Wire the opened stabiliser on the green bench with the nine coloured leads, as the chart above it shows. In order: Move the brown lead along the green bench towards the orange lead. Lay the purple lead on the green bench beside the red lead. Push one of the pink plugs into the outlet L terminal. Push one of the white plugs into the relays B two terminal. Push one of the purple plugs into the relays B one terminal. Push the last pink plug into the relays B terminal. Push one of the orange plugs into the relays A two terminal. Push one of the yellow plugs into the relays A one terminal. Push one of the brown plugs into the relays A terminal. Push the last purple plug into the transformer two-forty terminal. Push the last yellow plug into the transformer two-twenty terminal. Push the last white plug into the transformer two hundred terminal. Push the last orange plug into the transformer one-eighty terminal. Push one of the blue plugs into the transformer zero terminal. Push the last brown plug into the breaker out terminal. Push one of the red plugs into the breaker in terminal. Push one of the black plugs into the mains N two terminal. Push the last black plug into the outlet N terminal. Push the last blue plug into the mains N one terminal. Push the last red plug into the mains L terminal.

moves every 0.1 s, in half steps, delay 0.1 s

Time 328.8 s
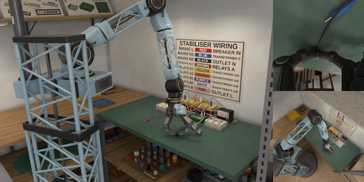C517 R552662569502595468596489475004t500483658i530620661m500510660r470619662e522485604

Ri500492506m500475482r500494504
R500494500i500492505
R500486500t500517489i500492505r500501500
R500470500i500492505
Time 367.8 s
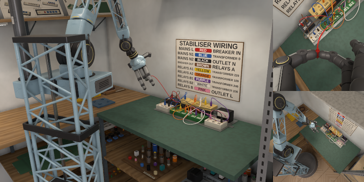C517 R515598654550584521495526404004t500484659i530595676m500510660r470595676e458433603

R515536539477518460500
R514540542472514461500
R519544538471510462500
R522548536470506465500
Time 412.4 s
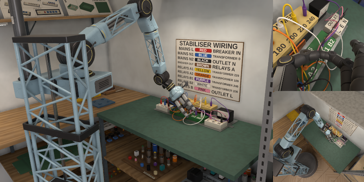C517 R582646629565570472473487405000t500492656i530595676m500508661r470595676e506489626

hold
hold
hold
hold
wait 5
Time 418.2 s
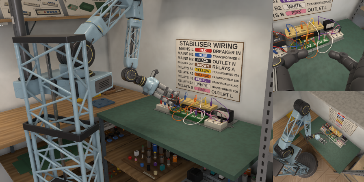C517 R542616614582552523527499404053t500461662i530625657m500537664r470625657e496466617

hold
R502502499500500500500
hold
hold
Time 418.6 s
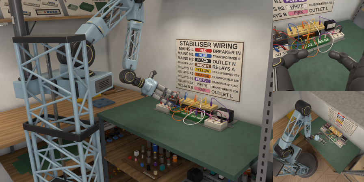C517 R541616613583551524528500404053t500461662i530625657m500537664r470625657e498469619

hold
hold
hold
hold
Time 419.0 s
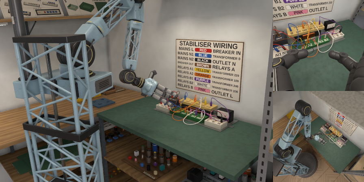C517 R541616613583551524528500404053t500461662i530625657m500537664r470625657e498469619

hold
hold
hold
hold
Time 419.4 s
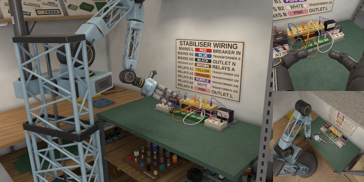C517 R541616613583551524528500404053t500461662i530625657m500537664r470625657e498469619

done
